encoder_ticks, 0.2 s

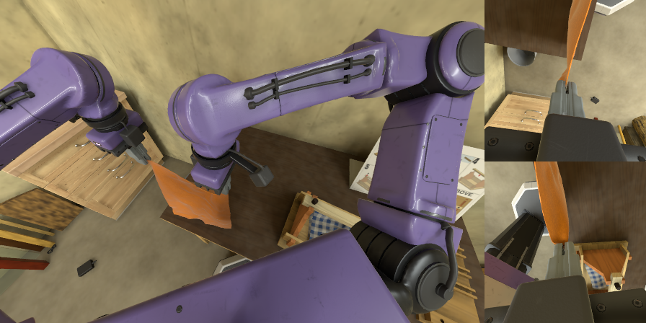R joints 130 30 86 124 -20 -103 72, 292 -29 373, 0 0 -100, 77 -63 0, 2. L joints 103 46 100 109 -24 -134 -14, 440 154 367, 0 0 -100, -78 63 0, 2. Torso joints 826. Base. Head -17 55. Camera 119 -21 712, 55 -17 -82, -30 -95 0
3532,2388,3028,3457,1821,882,2869,2,3223,2572,3191,3287,1770,525,1894,2,826,0,0,2048,1849,2671

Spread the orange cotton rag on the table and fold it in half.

3490,2444,2993,3468,1761,875,2824,3,3172,2500,3200,3214,1695,545,1867,0,825,0,0,2048,1850,2671
